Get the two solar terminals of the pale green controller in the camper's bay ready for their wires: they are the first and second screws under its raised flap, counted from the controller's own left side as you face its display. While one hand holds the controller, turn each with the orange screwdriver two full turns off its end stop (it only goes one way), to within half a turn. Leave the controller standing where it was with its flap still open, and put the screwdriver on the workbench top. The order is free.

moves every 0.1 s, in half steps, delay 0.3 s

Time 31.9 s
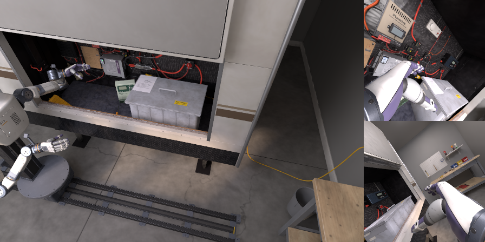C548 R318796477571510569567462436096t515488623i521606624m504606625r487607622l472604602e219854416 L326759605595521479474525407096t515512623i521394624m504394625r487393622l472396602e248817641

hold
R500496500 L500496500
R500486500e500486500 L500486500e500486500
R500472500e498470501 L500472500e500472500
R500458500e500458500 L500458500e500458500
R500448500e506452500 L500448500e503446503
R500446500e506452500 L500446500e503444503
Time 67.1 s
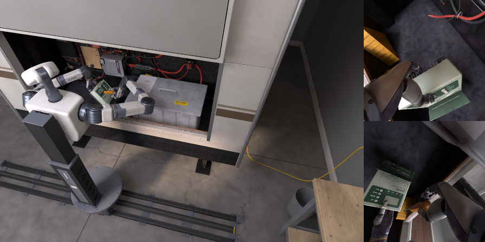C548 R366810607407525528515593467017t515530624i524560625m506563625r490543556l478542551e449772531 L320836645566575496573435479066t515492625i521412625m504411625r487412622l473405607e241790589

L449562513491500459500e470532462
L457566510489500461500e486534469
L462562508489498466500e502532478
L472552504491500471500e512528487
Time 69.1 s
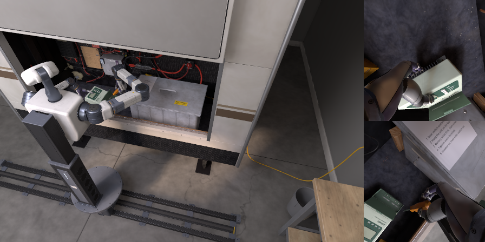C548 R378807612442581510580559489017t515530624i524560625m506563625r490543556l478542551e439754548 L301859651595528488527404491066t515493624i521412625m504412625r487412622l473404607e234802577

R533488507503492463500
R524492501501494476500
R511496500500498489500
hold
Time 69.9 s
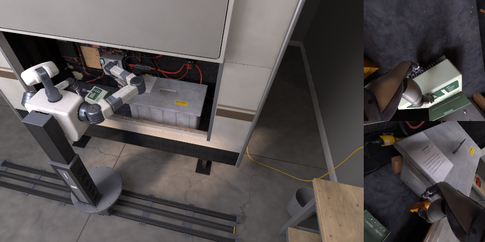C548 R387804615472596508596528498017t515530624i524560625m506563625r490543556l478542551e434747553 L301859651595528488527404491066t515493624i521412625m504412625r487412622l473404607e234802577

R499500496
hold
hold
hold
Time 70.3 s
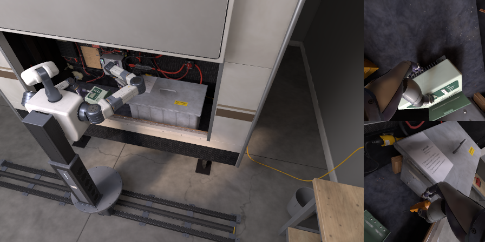C548 R387804615472596508596528498017t515530624i524560625m506563625r490543556l478542551e434747553 L301859651595528488527404491066t515493624i521412625m504412625r487412622l473404607e234802577

R485506501504486499500
R472514504510472498500
R464520507512462498500
R466520507511464496500
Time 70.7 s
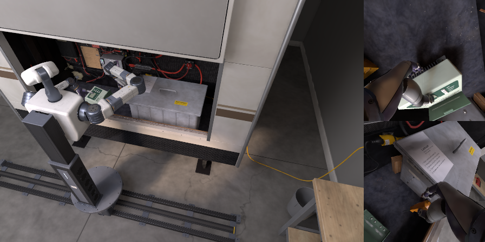C548 R386804614472596508596528498017t515530624i524560625m506563625r490543556l478542551e434747553 L301859651595528488527404491066t515493624i521412625m504412625r487412622l473404607e234802577

R466520507511464496500
R466520507511464496500
R466518507512462498500
R466518507512464498500
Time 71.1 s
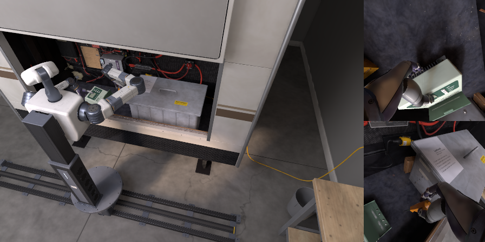C548 R379808616473596508594525523017t515530624i524560625m506563625r490543556l478542551e433749555 L301859651595528488527404491066t515493624i521412625m504412625r487412622l473404607e234802577

R466520507511464496500
R466520507511464496500
R466520507512464498500
R466520507512464498500
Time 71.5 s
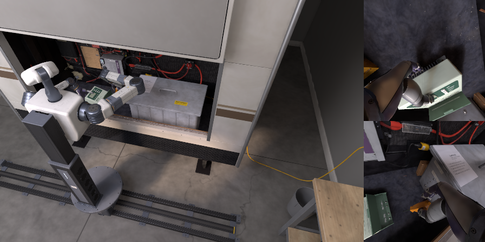C548 R372813618473596508585520549017t515530624i524560625m506563625r490543556l478542551e432751555 L301859651595528488527404491066t515493624i521412625m504412625r487412622l473404607e234802577

R464522507512464498500
R464524507511464496500
R464528507509464496500
R467528508510468498500
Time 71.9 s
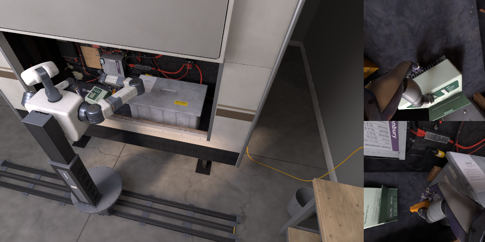C548 R365817619473596509570513570017t515530624i524560625m506563625r490543556l478542551e431753556 L301859651595528488527404491066t515493624i521412625m504412625r487412622l473404607e234802577

R481520505506480500500
R494508500
hold
hold
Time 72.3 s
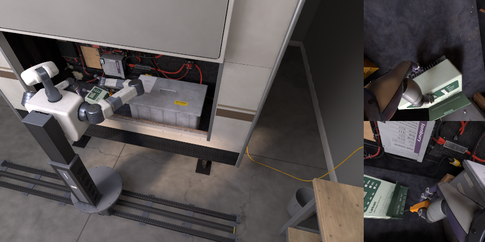C548 R358823621474596509552506585017t515530624i524560625m506563625r490543556l478542551e430756557 L301859651595528488527404491066t515493624i521412625m504412625r487412622l473404607e234802577

Lt500460491i499524497m502514498r501506500
hold
R503498501
hold
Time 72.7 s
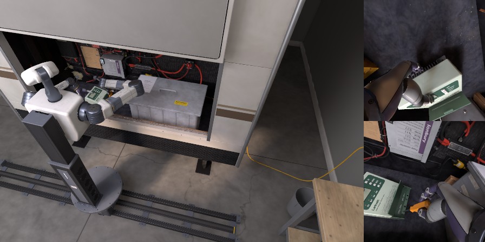C548 R358823621473596509551506586017t515530624i524560625m506563625r490543556l478542551e430756557 L301859651595528488528404491066t515493624i521412625m504412625r487412622l473404607e234802577

hold
hold
hold
R500502500499500498500
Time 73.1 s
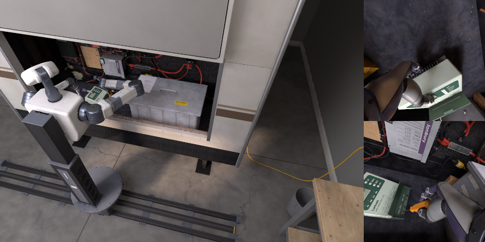C548 R358823622473596509551506586017t515530624i524560625m506563625r490543556l478542551e430756557 L301859651595528488528404491066t515493624i520412625m505412625r488412622l473404607e234802577

R499506503499500496500
R497508503498500494500
R497510503
R496512501
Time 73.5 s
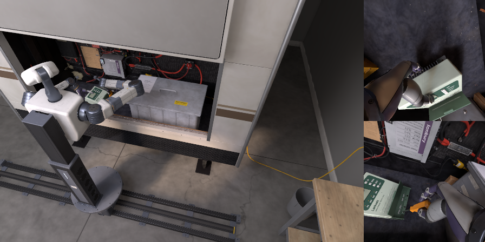C548 R358823622474596509551506586017t515530624i524560625m506563625r490543556l478542551e429756557 L301859651595528488528404491066t515493624i520412625m505412625r488412622l473404607e234802577

R497512499
R497510499
R498508501
R498508501
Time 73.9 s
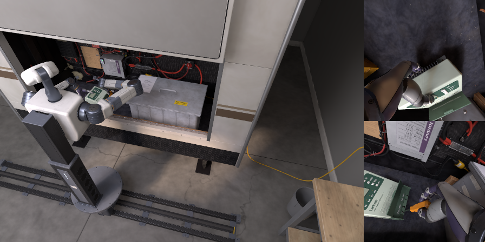C548 R357826622476597508551506586017t515530624i524560625m506563625r490543556l478542551e427757559 L301859651595528488528404491066t515493624i520412625m505412625r488412622l473404607e234802577

R502498499 L500494500500500500500
R501498497
hold
hold
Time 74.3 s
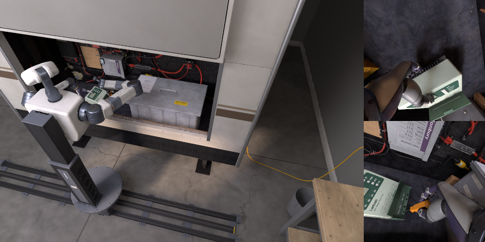C548 R357827623476597508551506586017t515530624i524560625m506563625r490543556l478542551e427758559 L301859651595528488528404491066t515493624i520412625m505412625r488412622l473404607e234802577

hold
L499496498
hold
R499500498
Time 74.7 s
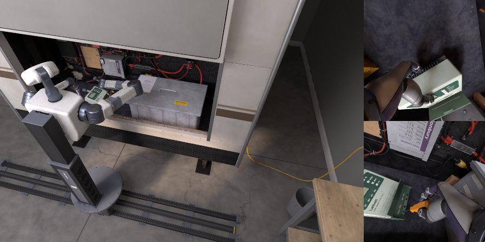C548 R357827623476597508551506586017t515529624i524560625m506563625r490543556l478542551e427758559 L301859651595528488527404491066t515493624i520412625m505412625r488412622l473404607e234802577

R497504497499500498500
R497504497492524501500
R497504497481566505500
R497504497473596508500
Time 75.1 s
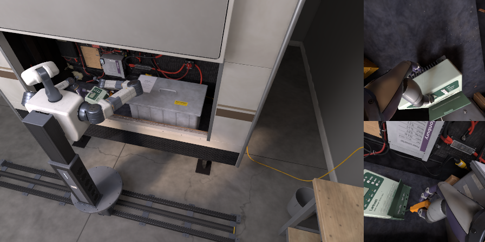C548 R357827623476597508551506586017t515529624i524560625m506563625r490543556l478542551e427758559 L301859651595528488527404491066t515493624i521412625m505412625r488412622l473404607e234802577

R497502497469608510500
R497504497468610510500
R497504497468610510500
R497504497468608510500e431510527
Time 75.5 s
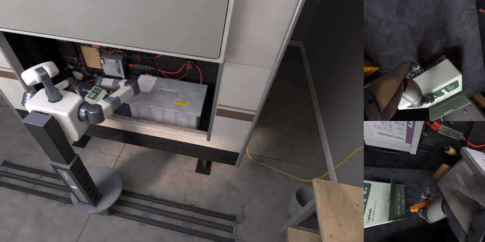C548 R357827622475597506583518552017t515529624i524560625m506563625r490543556l478542551e416761565 L301859651595529488528404491066t515493624i521412625m505412625r488412622l473404607e233802577

R497504499468608510500t502525491i497490496e441490520
R498504501468608510500e445490519
R499504498468610510500e457498512
R499502498468610510500t502526491
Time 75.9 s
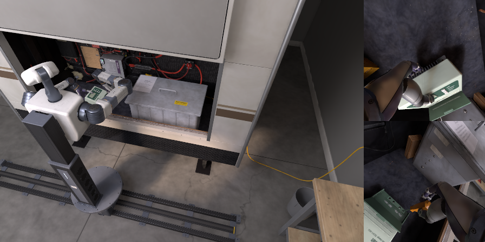C548 R356827622472596505593528477017t515529624i524559625m506563625r490543556l478542551e403762570 L301859651595529488528404491066t515493624i521412625m505412625r488412622l473404607e233802577

R498502501468610512500t502527490m499485493
R500504500468610512500
R499504498468608512500
R501504497468608510500
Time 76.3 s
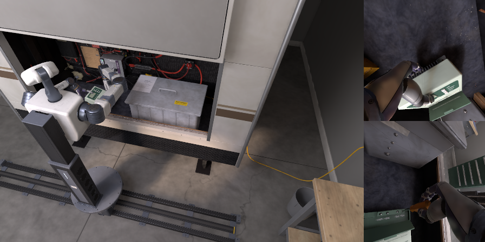C548 R356827622470595506548521415017t515529624i523560625m506563625r490543556l478542551e396764572 L301859651595528488527404491066t515493624i521412625m505412625r488412622l473404607e233802577

R502504499468610510500
R500504500468612512500
R499504498468610512500
R501504497468610512500 Li500524498m500514498l500501500
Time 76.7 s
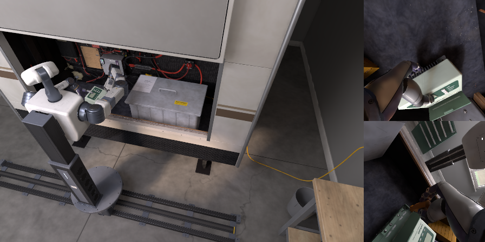C548 R356827622469595509476501403017t515529624i523560625m505563625r490543556l478542551e403771569 L301859651595528488527404491066t515493624i521412625m505412625r488412622l473404607e233802577

R501504497468610512500
R501504497468612512500
R499504498469608514500
R499502496476582511500
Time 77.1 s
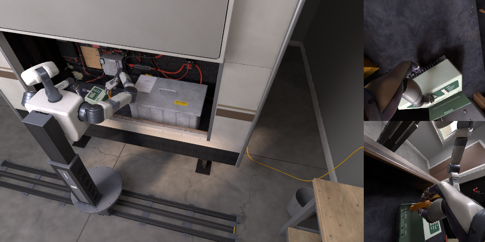C548 R356827623470595512417481448017t514529624i523560625m505563625r490543556l478542551e422778557 L301859651595528488527404491066t515493624i521412625m505412625r488412622l473404606e233802577

R499502496488544507500
hold
R498502501501502502500
hold
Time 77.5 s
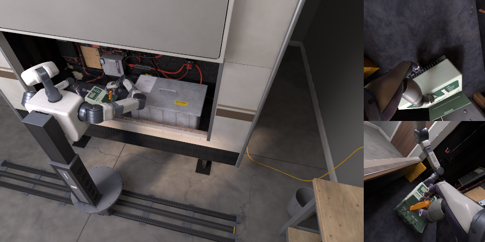C548 R356827622472595513405471512017t514529624i523560625m505563625r490543556l478542551e434779547 L301859650595529488528404491066t515493624i521412625m504412625r488412622l473404606e233802577

R501500497
R507490497
R511480496502490499500
R510482498514454497500
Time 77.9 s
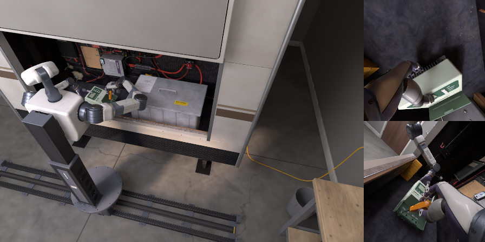C548 R356827623472595514406470514017t514529624i523560625m505563625r490543556l478542551e435780547 L301859651595528488527404491066t515493624i521412625m504412625r488412622l473404606e233802577

R504490499523416493500
R498498501529396491500
R496498500531390490500
R497498499532390490500
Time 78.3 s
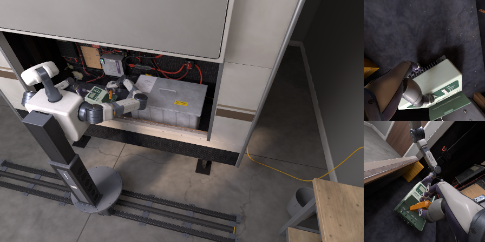C548 R358824622471595513404472494017t515529624i523560625m505563625r490543556l478542551e430779551 L301859650595529488528404491066t515493624i521412625m504412625r488412622l473404606e233802577

R499496498532392488500
R499496498532392488500
R499498498530390489500
R499498498532390488500
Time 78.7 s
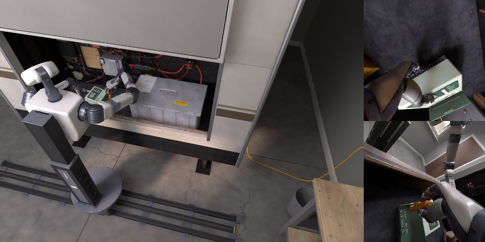C548 R357824622468594511435487426017t515529624i523560625m505563625r490543556l478542551e412773565 L301859651595528488527404491066t515493624i521412625m504412625r488412622l473404606e233802577

R499496498532392488500
R501496497532392488500e478454515
R501498497532390488500
R502498499532392488500
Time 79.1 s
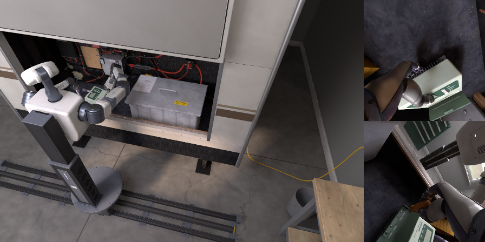C548 R357824622468594508503509400017t515529624i523560625m505563625r490543556l478542551e399766571 L301859651595528488527404491066t515493624i521412625m504412625r488412622l473404606e233802577

R500500500530392489500
R499498498530394489500
R501498497532394488500t501526490i498490497m500484492
R501498497531394490500
